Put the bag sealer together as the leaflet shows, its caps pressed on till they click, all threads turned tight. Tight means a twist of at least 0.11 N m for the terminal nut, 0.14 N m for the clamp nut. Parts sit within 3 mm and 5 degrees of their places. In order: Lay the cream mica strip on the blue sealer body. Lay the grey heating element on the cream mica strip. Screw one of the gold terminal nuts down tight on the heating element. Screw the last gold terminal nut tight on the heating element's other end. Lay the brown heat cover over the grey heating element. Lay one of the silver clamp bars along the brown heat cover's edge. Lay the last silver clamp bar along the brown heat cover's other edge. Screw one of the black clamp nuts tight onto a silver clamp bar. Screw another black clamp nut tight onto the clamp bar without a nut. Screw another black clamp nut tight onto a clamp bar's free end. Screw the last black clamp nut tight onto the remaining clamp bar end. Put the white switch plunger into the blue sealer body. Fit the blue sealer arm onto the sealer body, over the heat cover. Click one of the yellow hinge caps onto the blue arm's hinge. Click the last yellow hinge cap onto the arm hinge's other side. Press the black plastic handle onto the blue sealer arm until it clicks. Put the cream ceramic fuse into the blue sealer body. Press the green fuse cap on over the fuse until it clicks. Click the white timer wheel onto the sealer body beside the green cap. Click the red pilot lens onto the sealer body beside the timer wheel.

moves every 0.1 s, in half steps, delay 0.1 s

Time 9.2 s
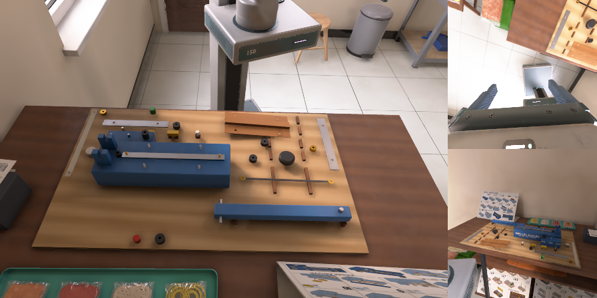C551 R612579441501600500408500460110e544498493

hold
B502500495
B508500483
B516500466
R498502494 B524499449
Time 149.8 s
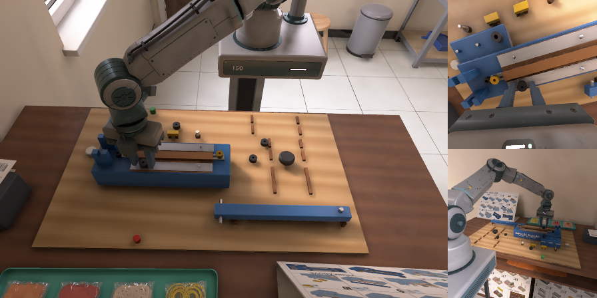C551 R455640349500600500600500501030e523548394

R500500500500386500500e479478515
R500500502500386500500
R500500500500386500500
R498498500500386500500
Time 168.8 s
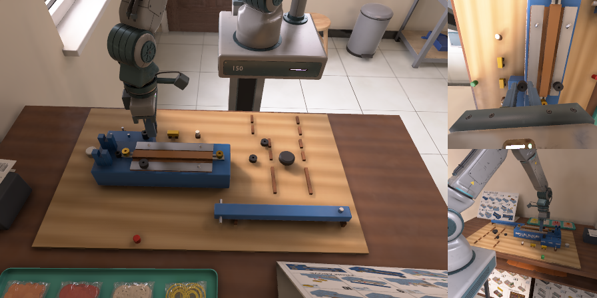C551 R456635369500600500527500404021e487520430

R489502471498434500500
R493510480498454500500
R497512488500474500500
hold
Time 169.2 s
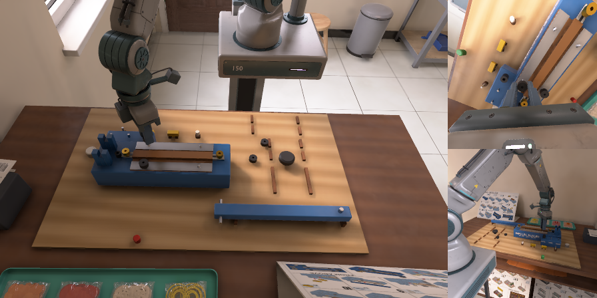C551 R455636365500600499560499420021e482524429

R500502500
hold
hold
R500502500
R500506502
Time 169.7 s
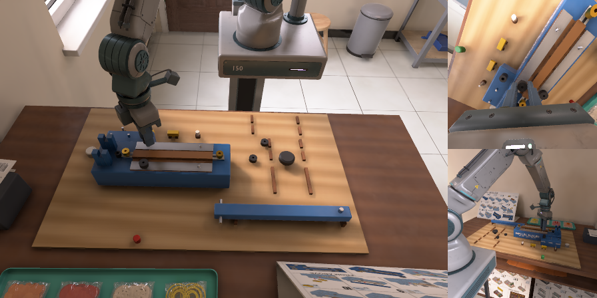C551 R455637365500600500560500420021e482524429

R500508502
R500510500
R500508500
R500508500
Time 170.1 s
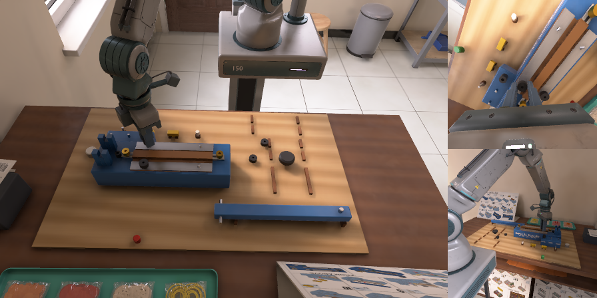C551 R455639365500600500560500420021e482525429

R500506500
R500506500
hold
hold
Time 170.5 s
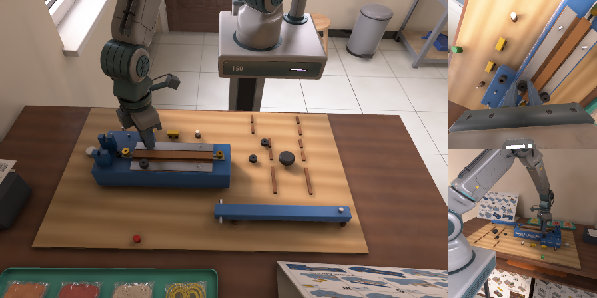C551 R455640365500600500560500420021e481525428

R500500500500526500500
R500500500500556502500
R500500500500586502500
R500500500500606500500
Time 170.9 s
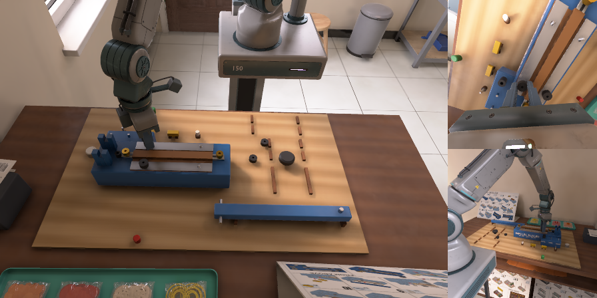C551 R455640365499600499537500407021e484525426

R500500500500614500500
R500500500500616500500e539498474
R500500500500618500500
R500500500500618502500
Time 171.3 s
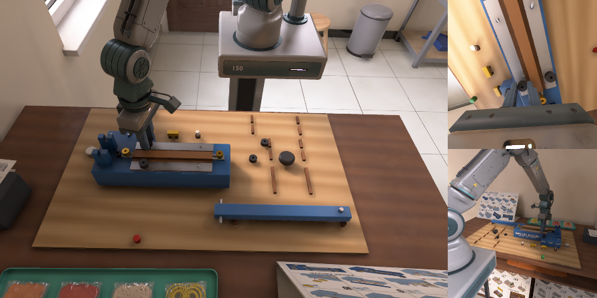C551 R455640365500600499456499410021e492524421

R500500500500618502500
R500500500500618500500
R500500500500616500500
R500500500500616502500
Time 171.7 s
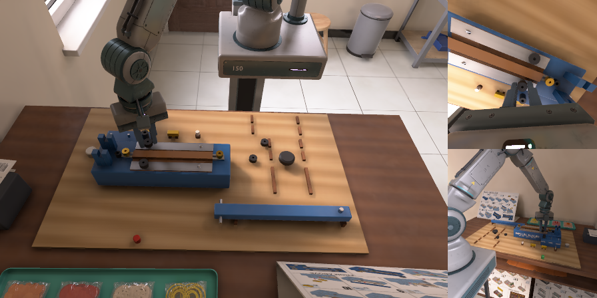C551 R455640365500600499403500475021e499525417

R500500500500618500500
R500500500500618500500
R500500500500618500500
R500500500500618500500
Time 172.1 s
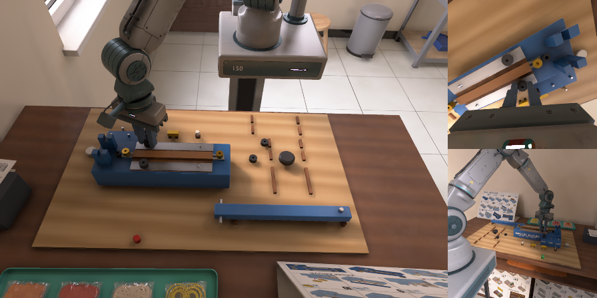C551 R455640365500600500417500556021e506526412

R500500500500618500500e539516472
R500500500500618500500
R500500500500618502500
R500500500500616502500
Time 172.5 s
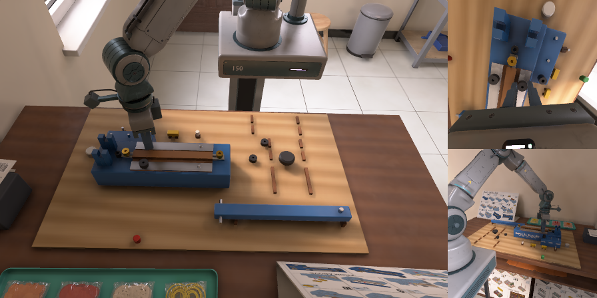C551 R455640365500600500489500599021e513530407

R500500500500616500500
R500500500500618500500
R500500500500618502500
R500500500500618502500
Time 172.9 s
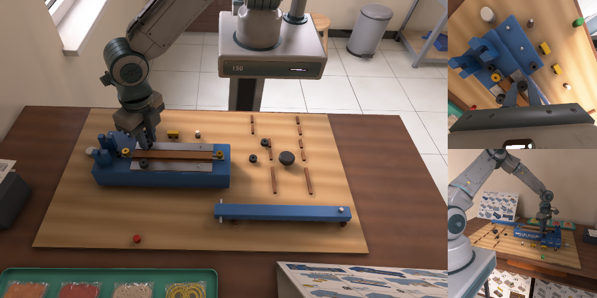C551 R455640365500600500567500574021e520535402

R500500500500618500500
R500500500500618502500e531532475
R500500500500618502500
R500500500500616502500
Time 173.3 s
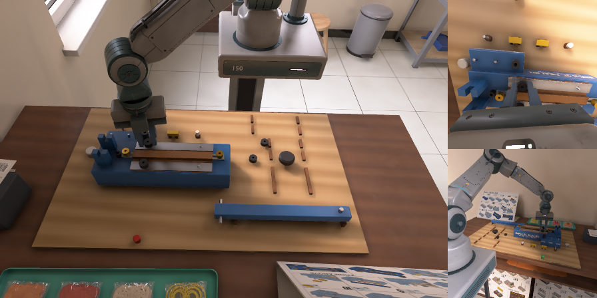C551 R455640365499600500600501497021e526541397

R500500500500604502500
R500500500500584500500e519526485
R500500500500550500500
hold
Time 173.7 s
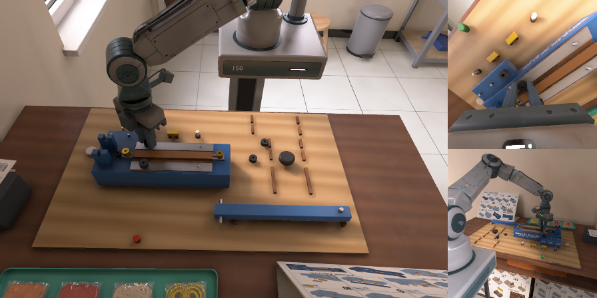C551 R455640365500600500576500434021e530546394

hold
hold
R500500500500468500510
R500500500500434500500
